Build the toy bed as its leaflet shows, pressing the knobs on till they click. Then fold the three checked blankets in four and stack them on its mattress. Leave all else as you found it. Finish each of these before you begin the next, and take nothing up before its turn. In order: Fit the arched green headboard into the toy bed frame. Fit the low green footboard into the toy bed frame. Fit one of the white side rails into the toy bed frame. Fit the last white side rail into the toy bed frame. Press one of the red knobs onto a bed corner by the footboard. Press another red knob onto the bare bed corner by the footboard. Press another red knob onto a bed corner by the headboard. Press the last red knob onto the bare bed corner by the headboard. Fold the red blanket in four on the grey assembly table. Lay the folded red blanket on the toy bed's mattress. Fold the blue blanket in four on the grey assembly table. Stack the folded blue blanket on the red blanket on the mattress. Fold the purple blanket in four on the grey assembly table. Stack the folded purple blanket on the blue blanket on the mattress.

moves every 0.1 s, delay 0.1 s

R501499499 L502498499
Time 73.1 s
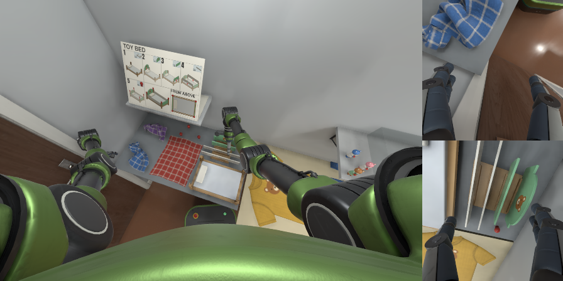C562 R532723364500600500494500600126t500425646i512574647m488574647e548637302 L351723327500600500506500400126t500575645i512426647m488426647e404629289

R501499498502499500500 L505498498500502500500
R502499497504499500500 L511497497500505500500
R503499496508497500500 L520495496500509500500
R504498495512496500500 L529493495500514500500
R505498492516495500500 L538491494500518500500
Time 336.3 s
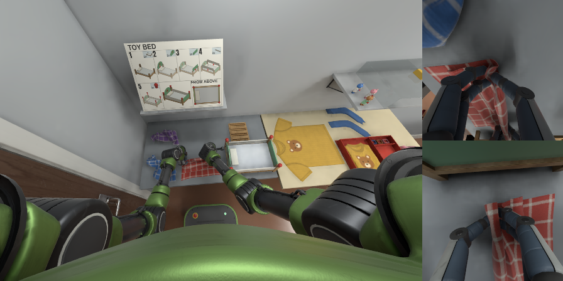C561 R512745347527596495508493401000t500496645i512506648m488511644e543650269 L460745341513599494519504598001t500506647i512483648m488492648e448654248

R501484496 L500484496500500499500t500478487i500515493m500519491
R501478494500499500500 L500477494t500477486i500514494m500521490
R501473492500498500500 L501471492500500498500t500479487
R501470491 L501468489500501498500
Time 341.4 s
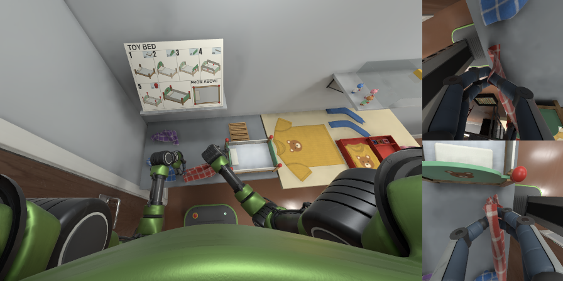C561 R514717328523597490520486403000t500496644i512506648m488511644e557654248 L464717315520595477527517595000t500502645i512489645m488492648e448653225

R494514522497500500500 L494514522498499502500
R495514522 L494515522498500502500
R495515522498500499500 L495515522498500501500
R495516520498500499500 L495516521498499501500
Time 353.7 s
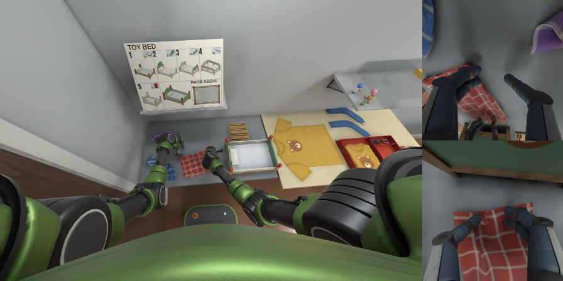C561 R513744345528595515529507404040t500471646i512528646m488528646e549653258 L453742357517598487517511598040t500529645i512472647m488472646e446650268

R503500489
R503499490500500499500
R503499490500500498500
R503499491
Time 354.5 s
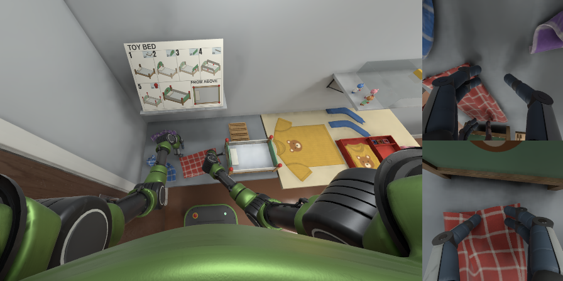C561 R515744340531594516529506405040t500471646i512528646m488528646e552654255 L453742357517598487517510598040t500529645i512472647m488472646e446650269

hold
hold
hold
R499497499t500508500i500492500m500492500
R498493500500500502500t500512500i500488500m500489500
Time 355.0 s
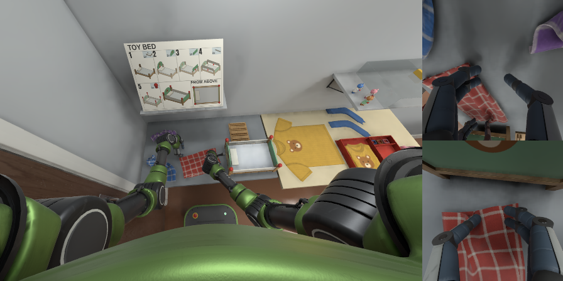C561 R515744339531594516529506405039t500471646i512528646m488528646e552654254 L453742357517598487517510598040t500529645i512472647m488472646e446650269

R496487501499500503500t500512500i500488500m500489500
R494484501499500505500t500503500i500498500m500499500
R491487503496500508500t500509497i500493498m500493498
R487492503494499510500t500501500i500499500m500498500
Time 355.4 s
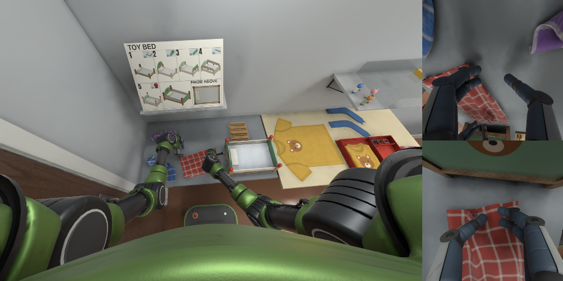C561 R513740340528595515529507404019t500482646i512518647m488519646e553654253 L453742357517598487517510598040t500529645i512472647m488472646e446650269

R485497505492498512500t500509497i500493498m500493498
R484500505491498513500t500499501i500499501m500500501
R485503505490498513500t500503499i500497499m500498499
R486506504491498513500t500509497i500493498m500493498
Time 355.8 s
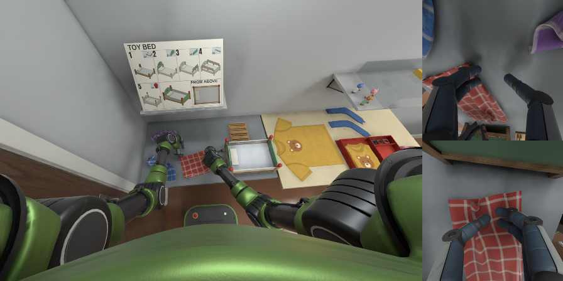C561 R509740341516599507530502405009t500487644i512513646m488514646e553654255 L453742357517598487517510598040t500529645i512472647m488472646e446650269

R489510503493498510500t500501500i500499500m500499500
R494513501496499508500t500506498i500495499m500495499
R497513499t500493503i500505502m500503502
R499511499
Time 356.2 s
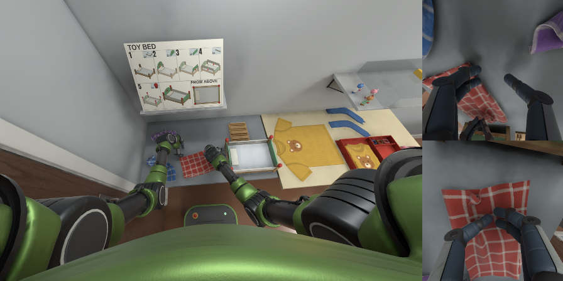C561 R505743342505600500531498405001t500492643i512509645m488511645e551653258 L453742357517598487517510598040t500529645i512472647m488472646e446650268

R500507499
Rm500502501
hold
Rt500499500
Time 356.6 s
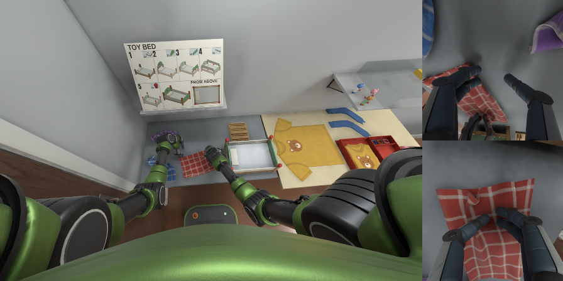C561 R505745342504600500531499405011t500486645i512514646m488514646e551653259 L453742357517598487517510598040t500529645i512472647m488472646e446650268

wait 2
R501500498
R501500497
R502500495
R502500493t500499500
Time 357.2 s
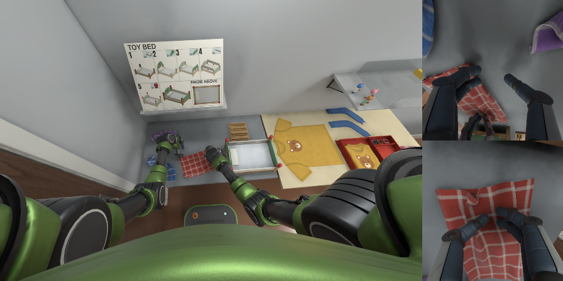C561 R505745342504600500531499405012t500485645i512514646m488513646e551653259 L453742357517598487517510598040t500529645i512472647m488472646e446650269

R503500492
R503500491
R504500491
R504500490
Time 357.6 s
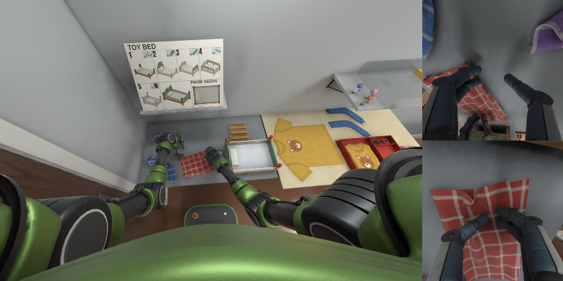C561 R506745340504600500531499405013t500484645i512514646m488513646e552653257 L453742357517598487517510598040t500529645i512472647m488472646e446650269

R503500491m500501500
R503500492
R502500494t500501500
R502500495t500501501
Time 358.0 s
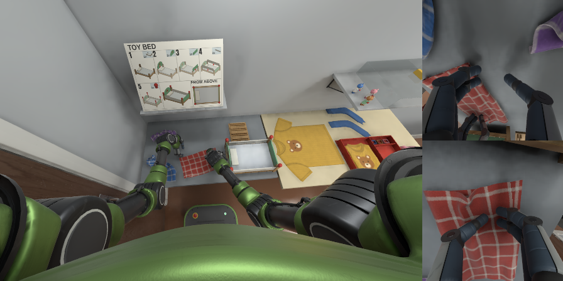C561 R507745337504600500531499405013t500484645i512514646m488514646e553654255 L453742357517598487517510598040t500529645i512472647m488472646e446650269

Rt500502501
R501500497
Rt500502500
hold
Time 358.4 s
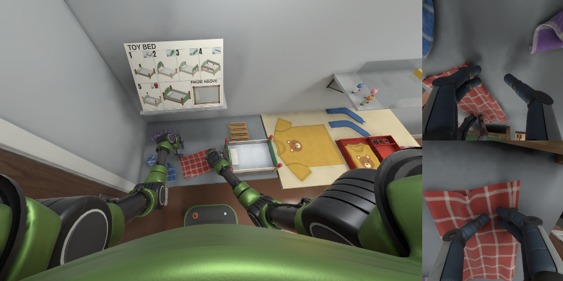C561 R507745337504600500531499405012t500485646i512514646m488514646e554654254 L453742357517598487517510598040t500529645i512472647m488472646e446650269

hold
R500495498500501500500t500498499i500503500m500503500 L501495499501501500500t500504500i500496500m500496500
R499489497499503500500t500488499i500512500m500512500 L503491499501503500500t500513500i500487500m500487500
R498484495499507501500t500476498i500520500m500520500 L505486499502506500500t500519500i500480500m500481500
R497482493499512502500t500473499i500526500m500525500 L507483499502508500500t500516500
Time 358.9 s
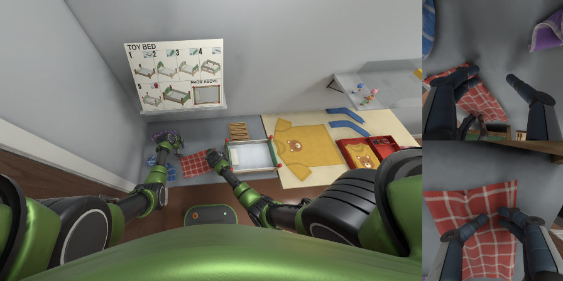C561 R507744336504600499530498405024t500479646i512520647m488520646e554654253 L453740357517598487519510598053t500536646i512466647m488466647e446650268

R497485490499517504500t500476500i500525500m500524500 L509486498502511500500m500490500
R497488489499521505500i500517500 L511490499502513500500
R497491487499523506500 L513494499502515500500
R496493487499524507500 L514496500502516500500
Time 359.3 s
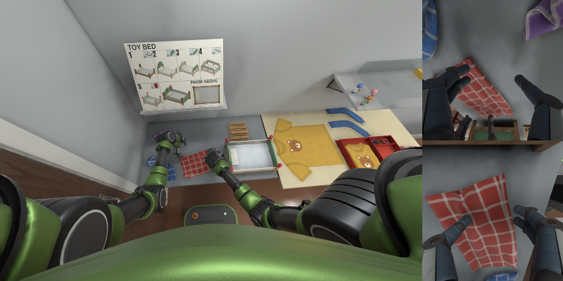C561 R506739333499600498513498401076t500452646i512546647m488545647e555654251 L456736357515598487529508595078t500548645i512453647m488453647e447651266

R496493486500525507500 L514497500502516500500
R497494486500525507500m500501500 L514497499502516500500
R497493486501525507500 L514497499502516500500
R497493486501524507500 L514497498502515500500
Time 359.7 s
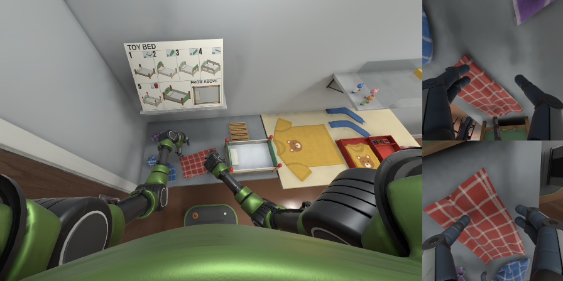C561 R504737329492600499487498401079t500451646i512547647m488547647e557654248 L460736357513598487545506589079t500548645i512452647m488453647e447650267

R496493486501524507500 L514497499502515500500
R496494485501524506500 L514497499502515500500
R495496488502525505500 L514498499502516500500
R493499490502525504500 L515499498501516500500
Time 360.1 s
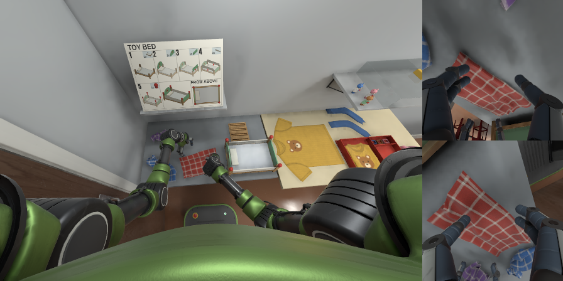C561 R503735325485599503462497407079t500451646i512547647m488547647e559654245 L464735357510599487559504581079t500548645i512452647m488453647e448650269

R492502492502525503500 L515500497501516500500
R491503493501525502500 L515501496501516500500
R491503494501525501500 L515502495501516500500
R491503495501526501500 L515503494501516500500
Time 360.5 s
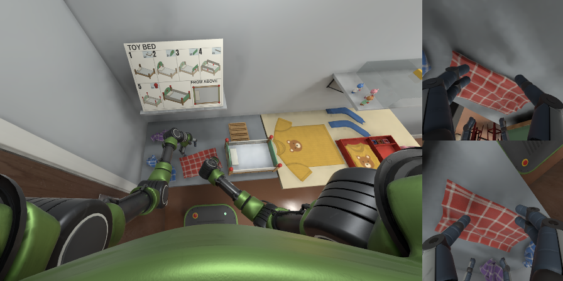C561 R500736323483598509439497421079t500451646i512547647m488547647e559654246 L469735357508599487572504569079t500548645i512452647m488453647e449649270

R491504494501526501500 L516503494501516500500
R491504495501525501500 L516503494500516500500
R491504494501525501500 L516503495500516500500
R490504494501525501500 L516503495500516500500
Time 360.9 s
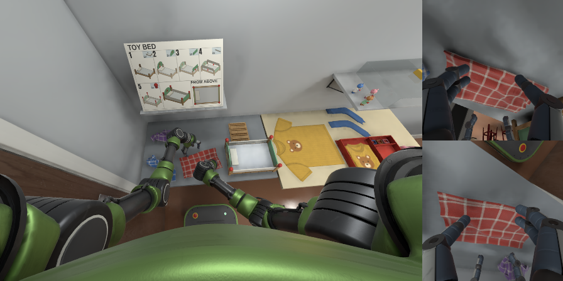C561 R498737322485598515420497440079t500451646i512547647m488547647e555654250 L473736355505599486583503556079t500548645i512452647m488453647e450649272

R490504494501525501500 L516503495501516500500
R490505495501525501500 L515503495501516500500
R489506496500523500500 L513505496501515500500
R489508497498520499500 L511506497500513500500
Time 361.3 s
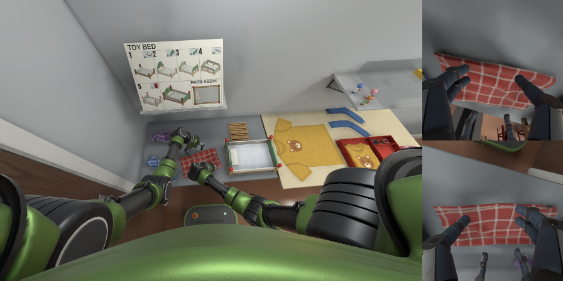C561 R495739320488597519407496463079t500451646i512547647m488547647e550654253 L478738354503599486591503541079t500548645i512452647m488453647e452648275

R490508498497515499500 L508507497500510500500
R492507498497511499500 L506507499500508500500
R495504499498507500500
hold
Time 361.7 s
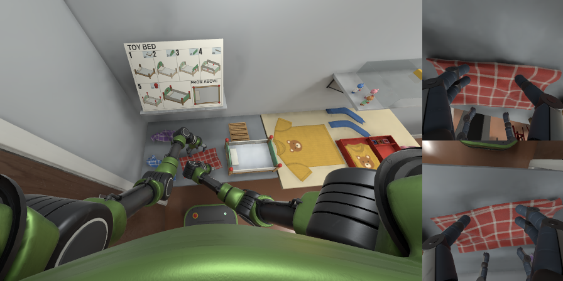C561 R492741320493598519402497479079t500451646i512547647m488547647e543652258 L480740353501599486595503531079t500548645i512452647m488453647e453646278

R499500499
hold
hold
hold
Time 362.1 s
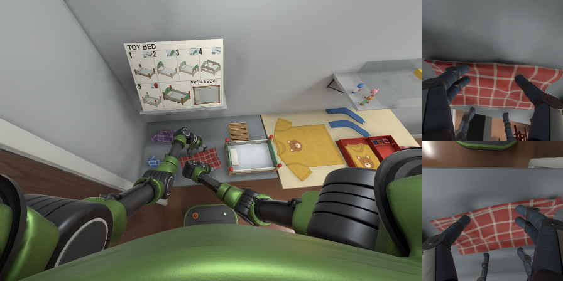C561 R491742320493598518402496481079t500451646i512547647m488547647e542652259 L481740353501599486596503529079t500548645i512452647m488453647e453646279

hold
hold
R500500500
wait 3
R500501499 L500501498
R500503499 L501503498
R500505500 L501507497500499500500
